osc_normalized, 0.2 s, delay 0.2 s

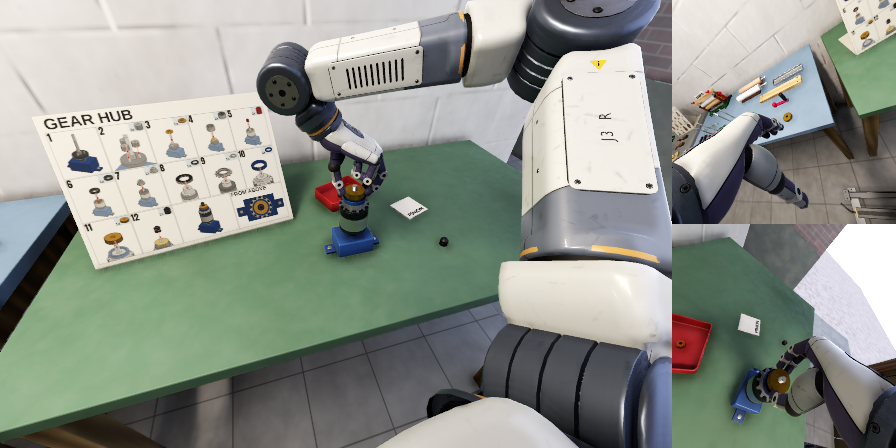R 455 -333 1005, -1 0 -100, -41 -91 0, 33, tips 16 22 124, 25 70 125, 6 70 125, -10 43 56, -22 42 50. L 376 500 1089, 0 0 -100, -100 0 0, 96, tips 15 12 123, 21 -106 124, 4 -106 125, -13 -107 122, -28 -104 102. Base. Head -36 41. Camera 119 -49 1292, 62 -44 -65, -58 -81 0

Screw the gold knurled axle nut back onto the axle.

[0.000, 0.000, 0.000, 0.000, 0.001, -0.007, 0.10, -0.001, -0.008, 0.000, 0.001, 0.008, 0.000, 0.001, 0.009, 0.000, 0.000, -0.004, 0.006, 0.000, 0.000, 0.000, 0.000, 0.000, 0.000, 0.000, 0.000, 0.000, -1.00, 0.000, 0.000, 0.000, 0.000, 0.000, 0.000, 0.000, 0.000, 0.000, 0.000, 0.000, 0.000, 0.000, 0.000, 0.000, 0.000, 0.000, 0.000, 0.000, 0.000]
